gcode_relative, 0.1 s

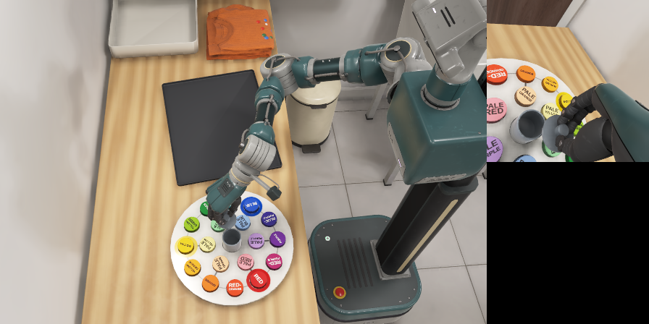R 527 54 119, 0 0 -100, 89 46 0, 9, tips 15 34 124, 24 60 126, 6 56 124, -10 43 56, -22 42 51. Base. Camera 532 599 1232, -5 -54 -84, -99 11 -1

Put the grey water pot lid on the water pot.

G91 G1 X-1.5 Y9.2 Z-3.9 A0.1 B0.1 C0.7 S0.0
